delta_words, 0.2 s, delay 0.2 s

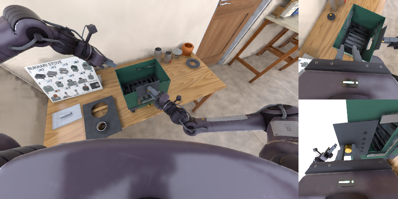R 3 463 330, -68 -1 74, -1 100 1, 23. L -191 354 420, 46 79 41, 67 0 -74, 26. Base. Camera 755, 0 87 50, 100 0 0

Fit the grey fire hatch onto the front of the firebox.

R down 10 tipaway 0 close 11 L right 0 B500500500
